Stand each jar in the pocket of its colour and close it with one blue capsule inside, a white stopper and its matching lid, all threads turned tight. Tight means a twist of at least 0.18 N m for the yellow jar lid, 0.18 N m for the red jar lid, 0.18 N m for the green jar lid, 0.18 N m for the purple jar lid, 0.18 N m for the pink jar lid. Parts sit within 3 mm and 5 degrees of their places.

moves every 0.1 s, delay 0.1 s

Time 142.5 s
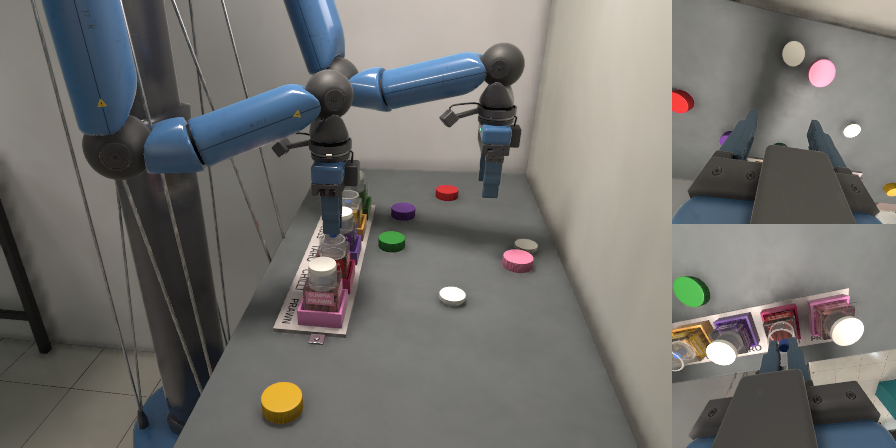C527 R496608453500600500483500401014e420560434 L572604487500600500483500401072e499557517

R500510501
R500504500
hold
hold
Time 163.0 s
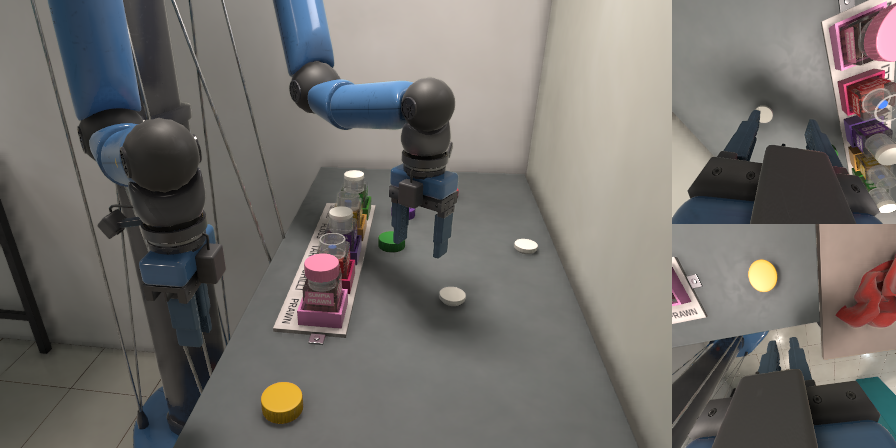C527 R454604378500600500483500401017e413559445 L533608437499600500420500560065e490556504

L526518505500464500500
L522521504500464500500
L517522504500465499500
L510521503500470499500
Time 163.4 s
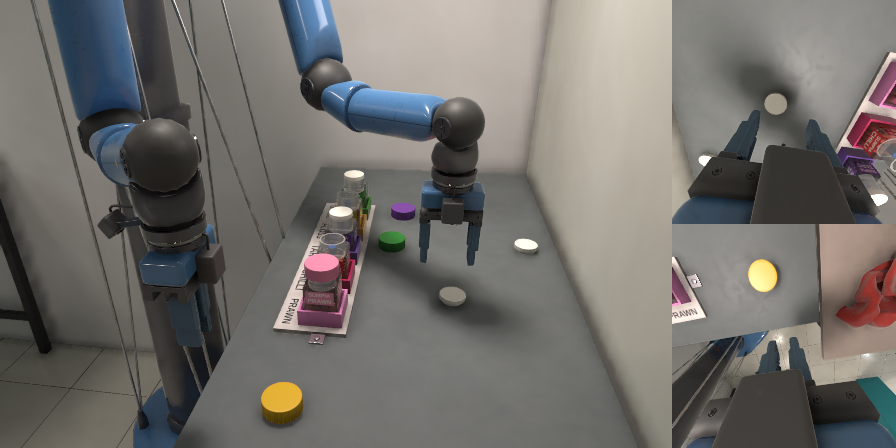C527 R454604378500600500483500401017e413559445 L545617440500600500400500509065e495555502

L505518502500477500500
L502515501500487500500
L500512500
L500507500
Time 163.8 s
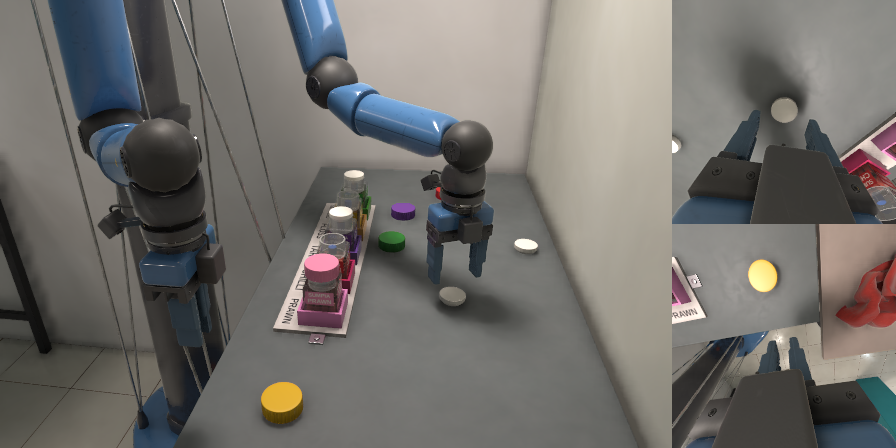C527 R454604378500600500483500401017e413559445 L548625440500600500403500474065e497554500

L500503500
hold
hold
hold
